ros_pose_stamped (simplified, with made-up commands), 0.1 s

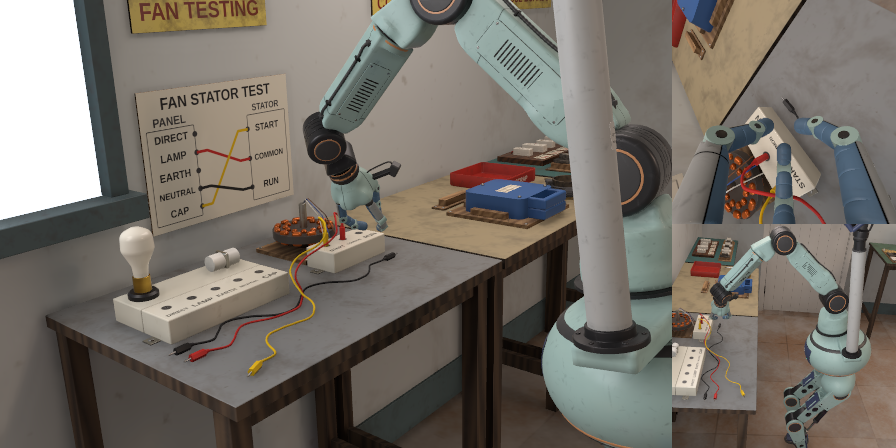R 507 -83 103, 8 -61 -79, -17 77 -61, 28, tips 0 -22 146, 19 11 146, -19 11 146. Base. Camera -407 1021 517, 65 -71 -28, -74 -67 -5
pose: {position: {x: 0.5065, y: -0.0830, z: 0.1035}, orientation: {x: -0.092, y: 0.941, z: -0.325, w: 0.009}}
gripper: {position: 0.0282}
thumb: {thumb_x: 0.0000, thumb_y: -0.0220, thumb_z: 0.1464}
index: {index_x: 0.0190, index_y: 0.0110, index_z: 0.1465}
middle: {middle_x: -0.0193, middle_y: 0.0112, middle_z: 0.1463}
base: {forward: 0.0000, left: 0.0000, turn_left: 0.000}

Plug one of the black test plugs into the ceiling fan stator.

pose: {position: {x: 0.4944, y: -0.0847, z: 0.0878}, orientation: {x: -0.132, y: 0.923, z: -0.358, w: 0.046}}
gripper: {position: 0.0288}
thumb: {thumb_x: 0.0000, thumb_y: -0.0216, thumb_z: 0.1468}
index: {index_x: 0.0190, index_y: 0.0111, index_z: 0.1464}
base: {forward: 0.0001, left: -0.0001, turn_left: 0.000}
